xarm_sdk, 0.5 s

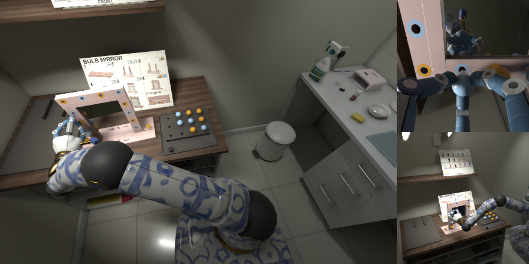R 500 551 229, 99 11 0, -5 50 -87, 23, tips 0 -19 146, 17 10 146, -17 10 146. Base. Head -10 55. Camera 11 139 755, 56 -10 -82, -17 -99 0
arm.set_servo_cartesian([500.3, 551.2, 229.0, -90.0, 30.1, -84.0])
arm.set_gripper_position(136)
arm.move_thumb(0.0, -19.0, 145.5)
arm.move_index(16.7, 10.0, 145.8)
arm.move_middle(-17.1, 9.8, 145.7)
base.move(0.0, 0.0, 0.0)
head.move(-9.8, 55.2)

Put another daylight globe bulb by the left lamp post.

arm.set_servo_cartesian([518.1, 552.5, 230.5, -88.2, 30.2, -83.6])
arm.set_gripper_position(47)
arm.move_thumb(0.0, -9.5, 140.9)
arm.move_index(4.9, 3.4, 140.5)
arm.move_middle(-5.8, 2.6, 140.4)
base.move(0.1, 0.1, 0.0)
head.move(-9.7, 55.2)
